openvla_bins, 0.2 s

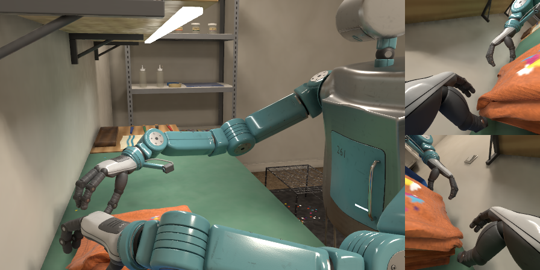R -240 162 741, -34 91 -25, -48 -40 -78, 60, tips 15 9 124, 21 84 126, 4 84 125. L -190 209 545, -49 73 47, 71 65 -26, 60, tips 15 -9 124, 21 -84 125, 4 -84 125. Base. Camera 414, 0 -97 -24

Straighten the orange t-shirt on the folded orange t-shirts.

129 132 130 128 128 128 159 128 128 128 128 128 128 128 128 128 128 132 129 128 128 128 160 128 128 128 128 128 128 128 128 128 128 128 128
